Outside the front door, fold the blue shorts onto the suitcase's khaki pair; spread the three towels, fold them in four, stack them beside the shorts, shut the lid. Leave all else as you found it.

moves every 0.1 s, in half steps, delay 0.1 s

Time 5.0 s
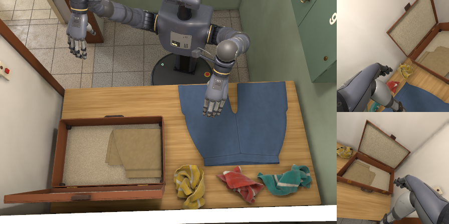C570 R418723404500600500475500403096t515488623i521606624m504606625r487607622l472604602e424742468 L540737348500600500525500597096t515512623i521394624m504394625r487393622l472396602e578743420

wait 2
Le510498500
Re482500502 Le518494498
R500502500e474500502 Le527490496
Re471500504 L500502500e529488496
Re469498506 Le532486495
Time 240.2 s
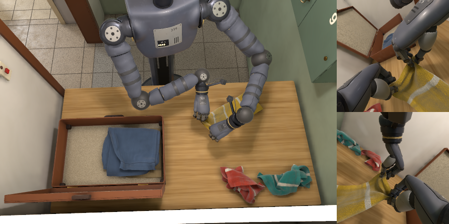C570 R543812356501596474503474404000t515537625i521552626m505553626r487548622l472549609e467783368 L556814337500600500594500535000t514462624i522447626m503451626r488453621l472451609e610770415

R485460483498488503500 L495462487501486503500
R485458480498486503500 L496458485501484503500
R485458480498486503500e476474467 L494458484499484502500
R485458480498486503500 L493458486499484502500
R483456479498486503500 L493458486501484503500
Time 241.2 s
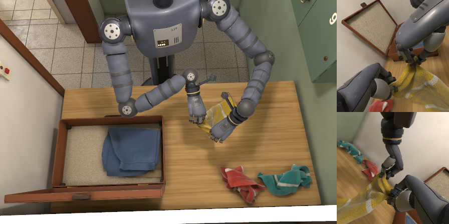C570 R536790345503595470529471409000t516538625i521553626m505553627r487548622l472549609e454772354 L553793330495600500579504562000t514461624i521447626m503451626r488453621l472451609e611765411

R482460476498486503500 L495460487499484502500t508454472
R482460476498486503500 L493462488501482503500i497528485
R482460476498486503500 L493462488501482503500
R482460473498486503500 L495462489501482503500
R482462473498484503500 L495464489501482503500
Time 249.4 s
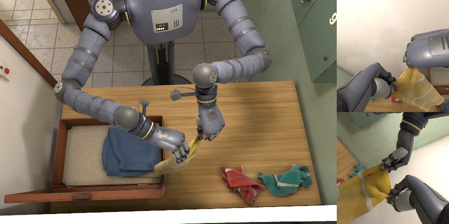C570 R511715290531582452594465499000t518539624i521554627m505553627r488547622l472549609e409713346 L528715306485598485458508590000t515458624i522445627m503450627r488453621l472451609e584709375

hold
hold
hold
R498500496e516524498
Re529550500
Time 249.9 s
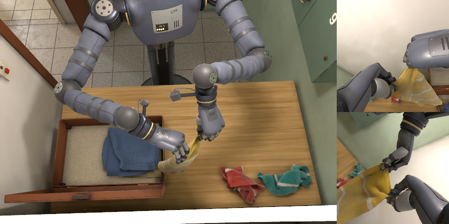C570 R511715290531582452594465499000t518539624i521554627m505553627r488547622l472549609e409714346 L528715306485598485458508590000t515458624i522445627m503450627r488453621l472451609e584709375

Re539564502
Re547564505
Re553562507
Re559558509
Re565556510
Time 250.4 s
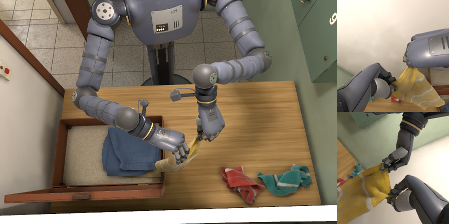C570 R511715289531582452593464499000t518539624i521554627m505553627r488547622l472549609e420728347 L528715306485598485458508590000t515458624i522445627m503450627r488453621l472451609e584709375

Re570550511
Re575546514
Re579540515
Re583534517
Re586526519
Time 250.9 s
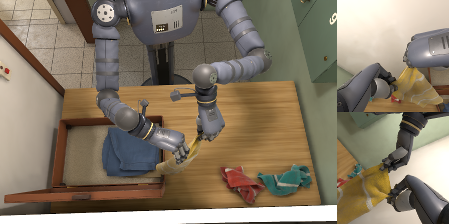C570 R511715289531582452593464499000t518539624i521554627m505553627r488547622l472549609e439741350 L528715306485598485458508590000t515458624i522445627m503450627r488453621l472451609e584710375

Re586518522
R497506498e565510518
Re532504510
hold
hold
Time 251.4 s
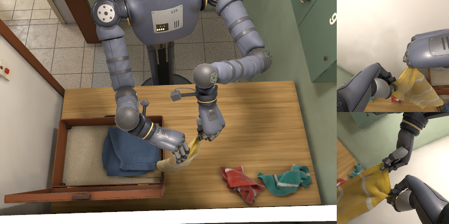C570 R511715289531582452593464499000t518539624i521554627m505553627r488547622l472549609e457745354 L529714306485598485458508590000t515458624i522445627m503450627r488453621l472451609e584709375

hold
L502502504
B500500499
B500500493
B500500482
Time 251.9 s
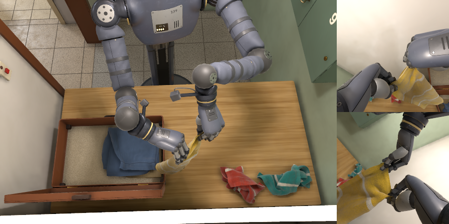C570 R510715289530582452594465499000t518539624i521554627m505553627r488547622l472549609e457745354 L528715306485598485458508591000t515458624i522445627m503450627r488453621l472451609e584710375

B500500469
R492504494 L494502501 B500500458
R489504495 B500500448
B500500440
L499500504 B500500433
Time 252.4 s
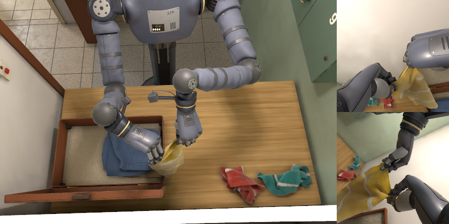C570 R486715288523582448592465485000t517539624i521554627m505553627r488547622l472549609e445745359 L506715302483598487472508596000t515458624i522445627m503451626r488453621l472451609e573710364

B500500428
R494502498 B500500424
L499500504 B500500423
B500500423
R496504499 B500500424
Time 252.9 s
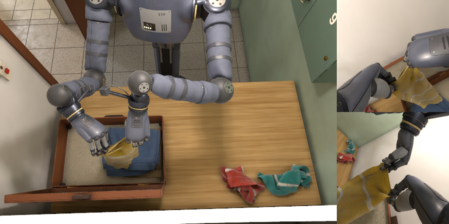C570 R441715296508582443585465461000t517539624i521554627m505553627r488547622l472549609e421745375 L464715304480598492499507600000t515458624i522444627m503451626r488453621l472451609e547709345

B500500428
B500500435
L506500502 B500500443
R501504498 B500500451
B500500461
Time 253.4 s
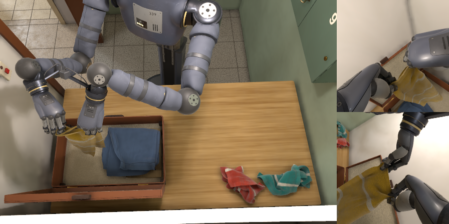C570 R404715314494582443572464441000t517539624i521554627m505553627r488547622l472549609e404745396 L428715315479598498524508597000t515458624i522444627m503451626r488453621l472451609e517709335

R501504496 L507502500 B500500472
B500500484
R503502495 L508500498 B503500495
B512500500
R499504494 B527500501
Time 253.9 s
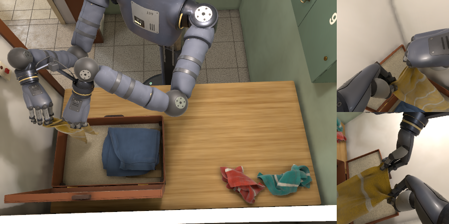C570 R395715320489582443568464436000t517539624i521554626m505553627r488547622l472549609e399745404 L419714320479598499531508595000t515458624i522444627m503451626r488453621l472451609e507710333

B539500501
B545500501
L495510487 B543500501
B534500501
B519500500
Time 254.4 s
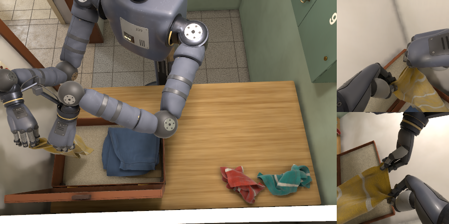C570 R384716298490582444568465436000t517539624i521554627m505553627r488547622l472549609e390745386 L409716299479598500530507595000t515458624i522444627m503451626r488453621l472451609e498710315

hold
hold
hold
hold
hold
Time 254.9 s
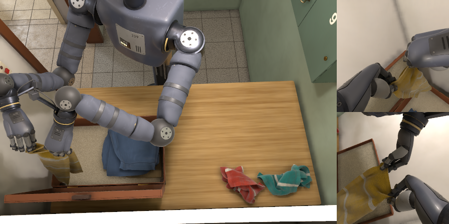C570 R384715298489582443568465436000t517539624i521554627m505553627r488547622l472549609e388746382 L409714298479598499530508595000t515458624i522444627m503451626r488453621l472451609e496709311

hold
hold
hold
hold
hold
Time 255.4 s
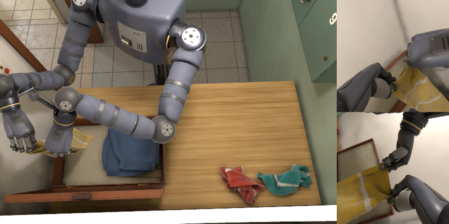C570 R383716296490582444568465436000t517539624i521554627m505553627r488547622l472549609e388745382 L407716296479598500530507595000t515458624i522444627m503451626r488453621l472451609e496710311

R509492516499500502500 L509492516499500502500
hold
hold
hold
hold
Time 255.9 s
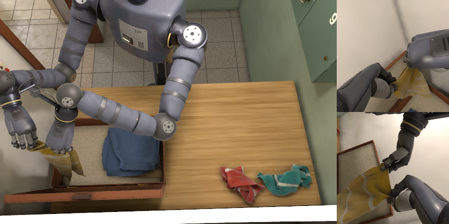C570 R384715298489582443569465436000t517539624i521554626m505553627r488547622l472549609e388745382 L408714298478598499530508595000t515458624i522444627m503451626r488453621l472451609e496710311

L502500504
R501498506
hold
hold
hold
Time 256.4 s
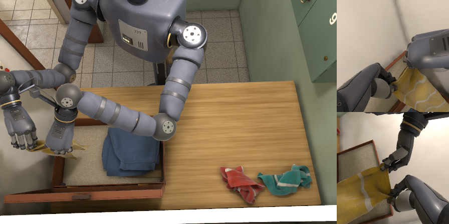C570 R384714298489582443569465436000t517539624i521554626m505553627r488547622l472549609e388745382 L408714298478598499530508595000t515458624i522444627m503451626r488453621l472451609e496710311

hold
hold
hold
hold
hold
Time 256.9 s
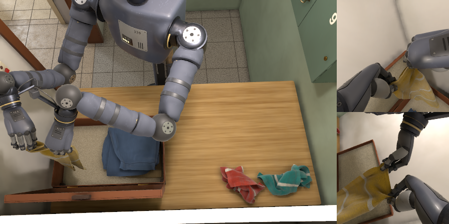C570 R384715298489582443569465436000t517539624i521554626m505553627r488547622l472549609e388745382 L408714298478598499530508595000t515458624i522444627m503451626r488453621l472451609e496710311

hold
hold
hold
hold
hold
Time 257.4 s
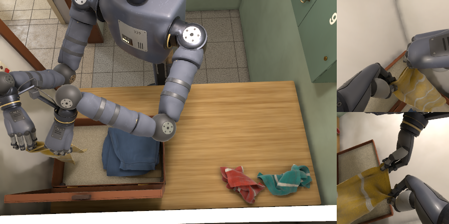C570 R384715298489582443569465436000t517539624i521554626m505553627r488547622l472549609e388745382 L408714298478598499530508595000t515458624i522444627m503451626r488453621l472451609e496710311

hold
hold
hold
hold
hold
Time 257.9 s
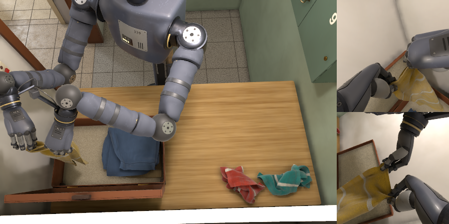C570 R384715298489582443569465436000t517539624i521554626m505553627r488547622l472549609e388745382 L408714298478598499530508595000t515458624i522444627m503451626r488453621l472451609e496710311

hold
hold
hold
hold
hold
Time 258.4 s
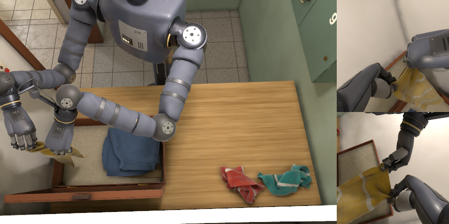C570 R384715298489582443569465436000t517539624i521554626m505553627r488547622l472549609e388745382 L408714298478598499530508595000t515458624i522444627m503451626r488453621l472451609e496710311

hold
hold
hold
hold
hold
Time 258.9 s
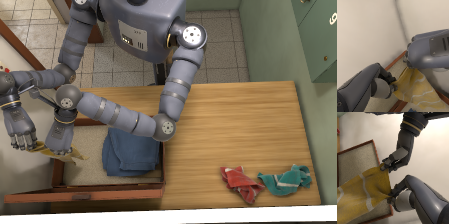C570 R384715298489582443569465436000t517539624i521554626m505553627r488547622l472549609e388745382 L408714298478598499530508595000t515458624i522444627m503451626r488453621l472451609e496710311

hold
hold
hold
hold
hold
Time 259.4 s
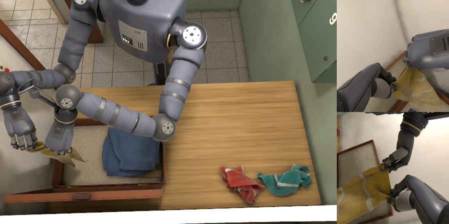C570 R384715298489582443569465436000t517539624i521554626m505553627r488547622l472549609e388745382 L408714298478598499530508595000t515458624i522444627m503451626r488453621l472451609e496710311

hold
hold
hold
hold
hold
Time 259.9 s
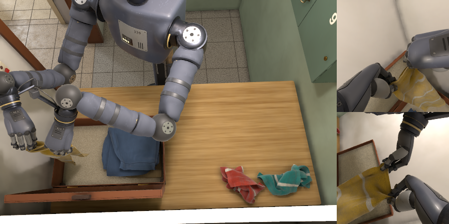C570 R384715298489582443569465436000t517539624i521554626m505553627r488547622l472549609e388745382 L408714298478598499530508595000t515458624i522444627m503451626r488453621l472451609e496710311

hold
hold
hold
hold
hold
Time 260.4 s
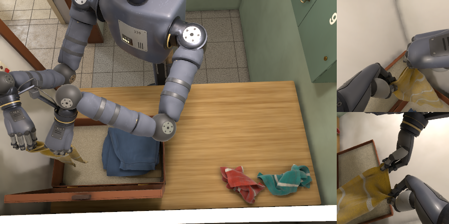C570 R384715298489582443569465436000t517539624i521554626m505553627r488547622l472549609e388745382 L408714298478598499530508595000t515458624i522444627m503451626r488453621l472451609e496710311

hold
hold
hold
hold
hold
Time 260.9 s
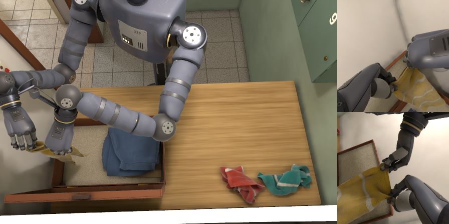C570 R384715298489582443569465436000t517539624i521554626m505553627r488547622l472549609e388745382 L408714298478598499530508595000t515458624i522444627m503451626r488453621l472451609e496710311

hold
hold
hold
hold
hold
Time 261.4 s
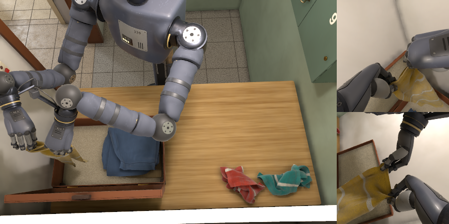C570 R384715298489582443569465436000t517539624i521554626m505553627r488547622l472549609e388745382 L408714298478598499530508595000t515458624i522444627m503451626r488453621l472451609e496710311

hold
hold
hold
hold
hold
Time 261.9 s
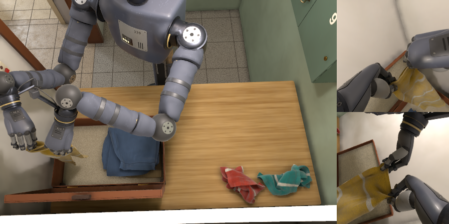C570 R384715298489582443569465436000t517539624i521554626m505553627r488547622l472549609e388745382 L408714298478598499530508595000t515458624i522444627m503451626r488453621l472451609e496710311

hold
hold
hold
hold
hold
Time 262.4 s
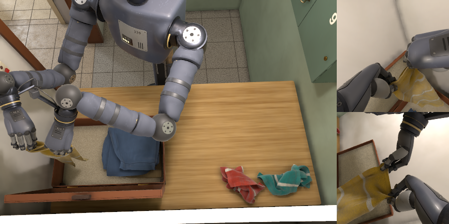C570 R384715298489582443569465436000t517539624i521554626m505553627r488547622l472549609e388745382 L408714298478598499530508595000t515458624i522444627m503451626r488453621l472451609e496710311

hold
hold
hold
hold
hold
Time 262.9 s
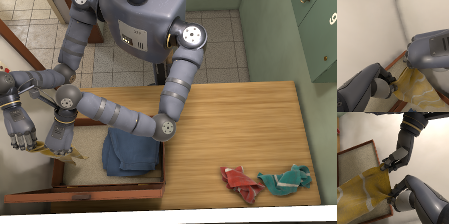C570 R384715298489582443569465436000t517539624i521554626m505553627r488547622l472549609e388745382 L408714298478598499530508595000t515458624i522444627m503451626r488453621l472451609e496710311

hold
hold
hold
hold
R499504494 L501502498499500497500
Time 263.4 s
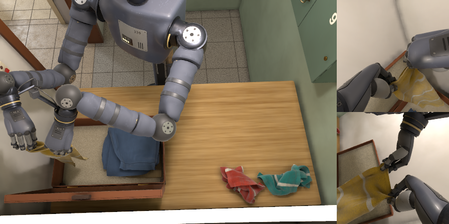C570 R384715298489582443569465436000t517539624i521554626m505553627r488547622l472549609e388745382 L408714298478598499530508595000t515458624i522444627m503451626r488453621l472451609e496710311

R498504489e488496504 L502502494499498497500e505486496
R498502482500500500500e481490504 L501500488500496500500e509480494
R497502476501498498500e483488500 L500500486500494500500e508482496
R498504474501498498500e488486497 L500502486501494498500e504484498
R498504474e487486498 L501502484501494498500e504482498
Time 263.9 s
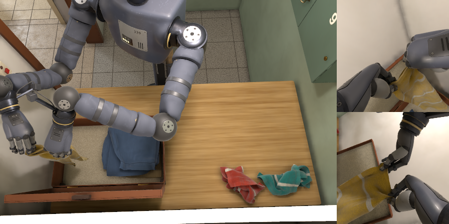C570 R384715294491582443569464437000t517539624i521554626m505553627r488547622l472549609e385743382 L408714295479598498526508596000t515458624i522444627m503451626r488453621l472451609e497706311

R498504474500500500500e487486498 L501500484500494500500e504482498
R498504474500498500500e488484497 L500500486500494500500e501484498
R498502474e489482495 L500500486500494500500e498488499
R498502474500498500500e489482495 L500502486500494500500
R496504473e491484496 L500502486501492498500
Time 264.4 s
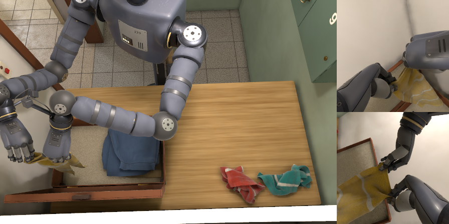C570 R384715287492582443571464439000t517539624i521554626m505553627r488547622l472549609e382738381 L407714291479598496519508598000t515458624i522444627m503451626r488453621l472451609e497702310

R496504473e492482494 L498502484501492498500
R496504473500500500500e492482494 L498502484500494500500
R498504474500498500500e492482494 L500500486500494500500
R498504474e493480493 L500500486498494499500
R496504473500500500500e492480494 L500500486498494499500
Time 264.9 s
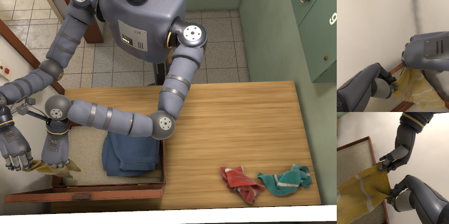C570 R384715281493581442572464441000t517539624i521554627m505553627r488547622l472549609e380733380 L407714286479598495512507599000t515458624i522444627m503451626r488453621l472451609e495701311

R496504473500498500500e493478493 L500500486501494498500
R496504473e496478492 L499500487501494498500
R496504478e496480492 L500502490500494500500
R496504485e494488498 L502502494500496500500
L504502498
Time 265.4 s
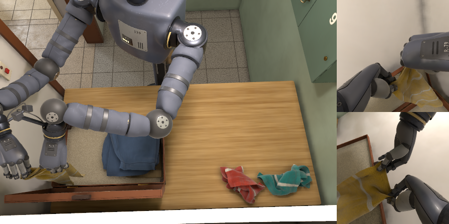C570 R384714274495581442573464442000t517539624i521554627m505553627r488547622l472549609e378728378 L406714282479598493506508600000t515457624i522444627m503451626r488453621l472451609e493700311

hold
R497504498
hold
hold
R497514498e500506500 L503510502e500508500
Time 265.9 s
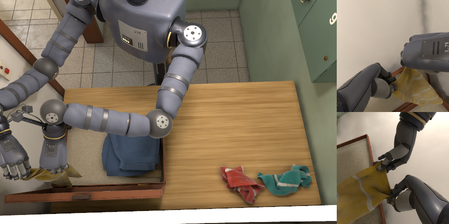C570 R384714274495581442573464442000t517539624i521554627m505553627r488547622l472549609e377727378 L406714282479598493505508600000t515457624i522444627m503451626r488453621l472451609e493700311

R497528498e500520500 L503524502e501522498
R497544498e500536500 L502540504e503536499
R495556497e502546501 L503552502e503546499
R495552497e502544501 L502548501e503544499
R497546498e500538500 L502542501e501540498
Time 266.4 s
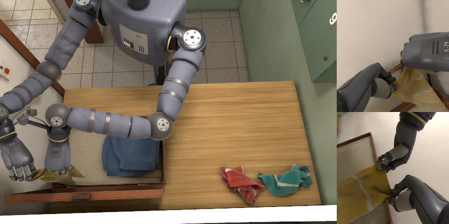C570 R384723274495581442573464442000t517539624i521554627m505553627r488547622l472549609e377734378 L406723282479598493505508600000t515457624i522444627m503451626r488453621l472451609e493707311

R498538499e500534500 L503536502e501536498
R497536501e501532498 L504532505e501534498
R497536498e501532498 L504530505e501532498
R497538498e499534497 L503534502e501534498
R497544498e500540500 L503542502e501540498
